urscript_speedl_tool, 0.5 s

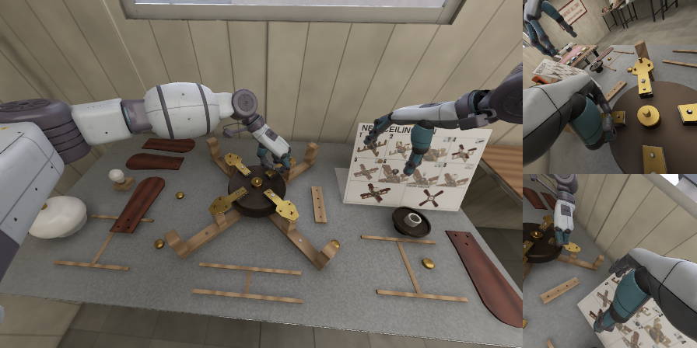R 350 342 383, 0 100 1, -36 -1 93, 112, tips 22 -7 153, 33 124 156, 9 126 154. L 49 501 467, 6 100 -3, -91 7 40, 0, tips 24 -43 133, 27 -71 136, 9 -54 88. Base. Camera 620, 0 75 67, 100 0 0

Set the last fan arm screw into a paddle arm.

speedl(in_tool([-0.223, 0.066, -0.050, 0.00, 0.00, 0.24]), a=5) # right
rq_move(100) # right
set_thumb([-0.001, 0.035, 0.001]) # right
set_index([-0.001, -0.034, 0.001]) # right
set_middle([0.000, -0.035, 0.000]) # right
speedl(in_tool([0.001, 0.000, -0.005, 0.00, 0.00, 0.00]), a=5) # left
rq_move(244) # left
set_thumb([0.000, 0.011, 0.000]) # left
set_index([0.000, -0.013, 0.001]) # left
set_middle([0.000, 0.000, 0.000]) # left
set_base([0.000, 0.000, 0.000])
